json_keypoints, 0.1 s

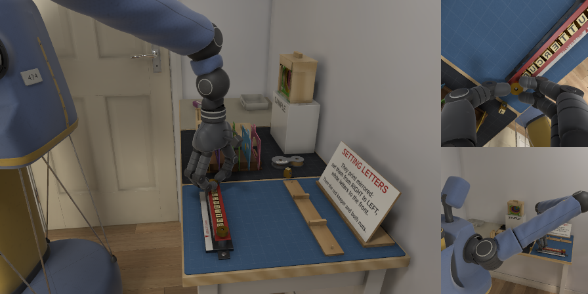R 725 -267 39, 0 0 -100, -65 -76 -1, 13, tips 0 -18 158, 15 17 159, -15 17 159. Base. Camera 792 -1012 481, -6 91 -41, 100 7 0
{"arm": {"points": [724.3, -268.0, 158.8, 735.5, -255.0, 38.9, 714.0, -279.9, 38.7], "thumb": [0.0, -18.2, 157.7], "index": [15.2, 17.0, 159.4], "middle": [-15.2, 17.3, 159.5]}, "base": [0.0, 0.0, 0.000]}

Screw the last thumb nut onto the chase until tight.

{"arm": {"points": [725.1, -268.8, 158.7, 734.7, -264.1, 38.8, 716.5, -272.5, 38.6], "thumb": [0.0, -14.9, 156.2], "index": [15.2, 13.9, 158.0], "middle": [-15.2, 12.9, 157.4]}, "base": [0.0, -0.1, 0.000]}
